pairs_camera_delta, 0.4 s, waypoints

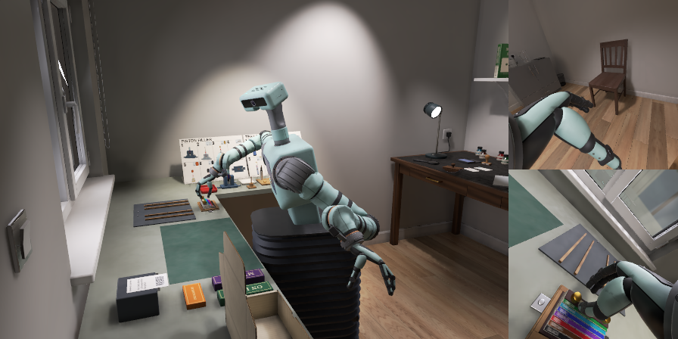R -251 133 1910, -2 97 22, -99 1 -14, 24, tips 12 21 105, 20 58 105, 6 58 106. L 296 303 967, -16 93 -33, -94 -4 34, 81, tips 13 10 103, 18 -89 104, 3 -90 105. Base. Camera 649, -2 -97 -24

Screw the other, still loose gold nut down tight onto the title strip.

R: position x=-14 y=-12 z=+41 rotation rx=+0.6 ry=-23.4 rz=-7.0 grip=-1 thumb thumb_x=+0 thumb_y=+1 thumb_z=+0 index index_x=+0 index_y=+0 index_z=+0 middle middle_x=+0 middle_y=+0 middle_z=+0 | L: thumb thumb_x=+0 thumb_y=+0 thumb_z=+0 index index_x=+0 index_y=+0 index_z=+0 middle middle_x=+0 middle_y=+0 middle_z=+0 | base forward=+0 left=+0 turn_left=+0.0
